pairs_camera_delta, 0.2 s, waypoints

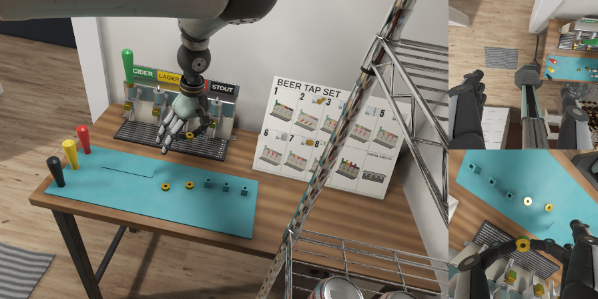R -96 -33 824, -12 75 65, -85 26 -46, 18, tips 0 -19 129, 23 83 143, 0 17 130, -23 80 144. L -583 -461 606, -12 74 66, 98 21 -5, 126, tips 0 76 145, 23 -74 147, 0 -74 147, -23 -74 147. Base. Camera 671, 12 -74 -66

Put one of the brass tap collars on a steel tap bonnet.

R: position x=+49 y=-81 z=+12 rotation rx=+0.1 ry=-1.5 rz=-1.8 grip=-15 thumb thumb_x=+0 thumb_y=+4 thumb_z=-1 index index_x=+0 index_y=-5 index_z=+3 middle middle_x=+0 middle_y=-7 middle_z=-3 ring ring_x=+0 ring_y=-2 ring_z=+1 | L: position x=+0 y=+0 z=+0 rotation rx=+0.0 ry=+0.1 rz=-0.1 | base forward=+0 left=+0 turn_left=+0.0
